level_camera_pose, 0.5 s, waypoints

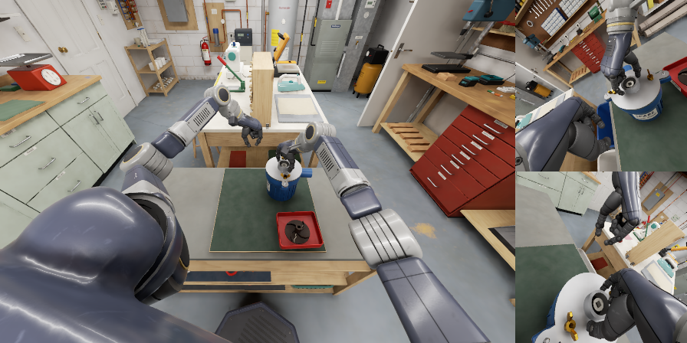R 110 497 519, 0 100 -1, -52 0 86, 38, tips 15 10 124, 15 83 126, 6 43 72, -10 41 62, -22 39 56. L -20 449 594, 0 100 0, -95 0 -30, 8, tips 15 -30 124, 15 -63 125, 6 -44 74, -10 -40 66, -22 -39 60. Base. Head 31 46. Camera 686, 0 72 69, 100 0 0
R528624380500600499448500586038t500500500i500500500m500500500r500500500l500500500 L495612399500600500405500470008t500500500i500500500m500500500r500500500l500500500 B500500500 E500500

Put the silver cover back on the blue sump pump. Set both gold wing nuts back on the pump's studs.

R528617379500600499453501588031t500508500i500493499m500501502r500499504l501500503 L509614398500600500405500470009t500501500i500499500
